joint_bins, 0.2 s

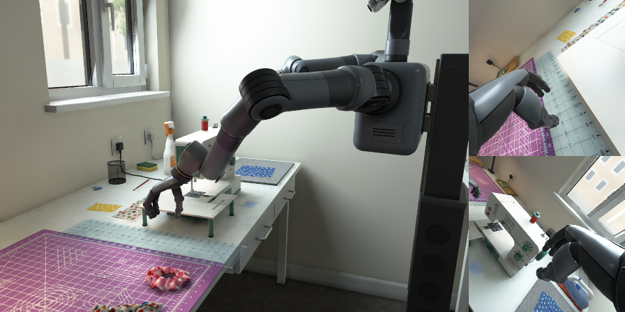R joints 70 98 -65 123 88 -38 20, 589 -249 379, 16 8 -98, 86 48 18, 39, tips 17 19 124, 26 74 125, 6 75 125, -13 40 67. L joints 68 73 -105 96 34 -36 93, 630 344 99, 0 1 -100, -97 -24 0, 55, tips 17 -12 124, 27 -83 124, 6 -83 125, -16 -83 121. Torso joints 699. Base. Camera -90 1225 549, 47 -85 -23, -88 -48 1

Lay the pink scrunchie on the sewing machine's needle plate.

128 128 128 128 128 128 128 103 128 128 128 128 128 128 128 128 128 128 128 128 125 151 124 141 122 140 123 131 128 128 128 128 130 128 128 129 128 128 128 128 127 128 128 128
